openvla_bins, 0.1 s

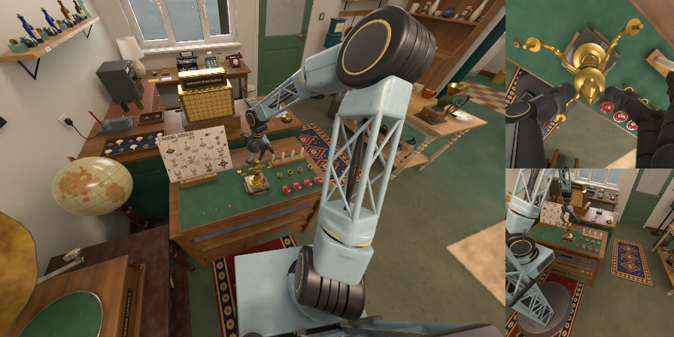R 23 -42 927, 0 66 75, 61 -60 52, 42, tips 0 -33 175, 30 108 169, 0 32 177, -30 112 167. Base. Head -8 49. Camera 910, 0 -66 -75

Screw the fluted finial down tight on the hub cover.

128 128 128 128 121 120 65 128 129 128 128 132 125 128 127 128 128 129 127 128 128 128 128 128
